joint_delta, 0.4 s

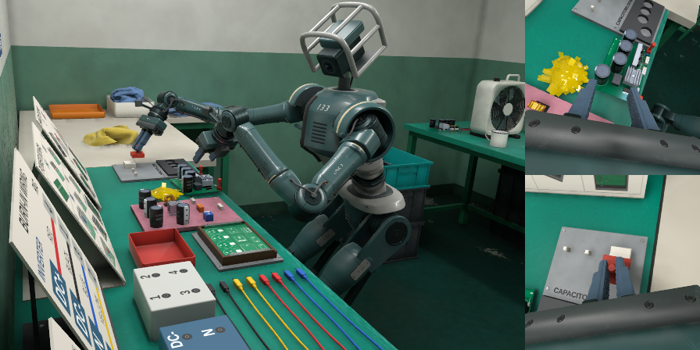R joints 68 41 -46 68 -109 70 -13, 677 -289 82, 55 32 -77, 49 -87 -1, 11. L joints 53 29 -32 107 -105 87 -13, 498 65 132, 27 -66 -70, -93 -37 -1, 46. Torso joints 262. Base. Camera 768 1534 528, -28 -92 -28, -96 28 5

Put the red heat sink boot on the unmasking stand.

R517456491417493476460489 B500500500
